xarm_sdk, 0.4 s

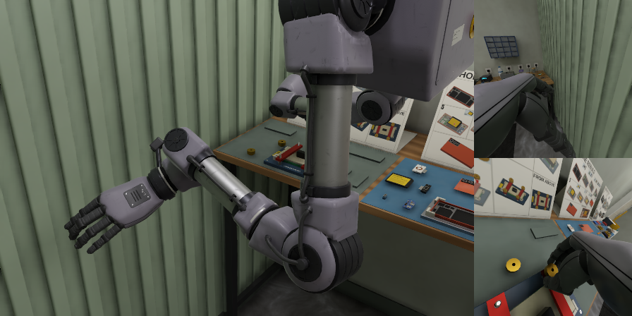R 362 -442 914, 1 -1 -100, -83 -56 0, 22, tips 14 28 124, 22 65 125, 5 64 125, -12 43 55, -28 40 51. L 414 364 1063, 60 17 -78, -6 -96 -26, 96, tips 15 12 123, 26 -105 124, 5 -106 125, -16 -106 122, -40 -102 103. Base. Camera -291 846 1630, 54 -70 -47, -79 -61 -1
right.set_servo_cartesian([362.2, -442.0, 914.2, -180.0, -0.5, -55.8])
right.set_gripper_position(195)
right.move_thumb(14.2, 27.6, 124.3)
right.move_index(22.1, 65.3, 125.5)
right.move_middle(5.0, 64.0, 125.4)
right.move_ring(-11.8, 43.0, 55.2)
right.move_little(-27.7, 40.0, 50.6)
left.set_servo_cartesian([414.4, 364.0, 1062.9, -161.8, -34.4, -13.8])
left.set_gripper_position(850)
left.move_thumb(15.0, 12.0, 123.1)
left.move_index(25.9, -105.4, 124.4)
left.move_middle(5.0, -106.2, 125.3)
left.move_ring(-16.1, -106.4, 121.7)
left.move_little(-39.7, -102.0, 103.2)
base.move(0.0, 0.0, 0.0)

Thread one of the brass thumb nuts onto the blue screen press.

right.set_servo_cartesian([361.3, -442.9, 916.1, -179.9, 0.4, -40.9])
right.set_gripper_position(281)
right.move_thumb(14.3, 21.0, 124.3)
right.move_index(23.1, 71.8, 125.5)
right.move_middle(5.0, 70.5, 124.7)
right.move_ring(-11.8, 42.0, 57.2)
right.move_little(-27.7, 39.1, 52.6)
left.set_servo_cartesian([413.7, 364.5, 1062.9, -161.8, -34.3, -13.8])
base.move(0.2, 0.0, 0.0)
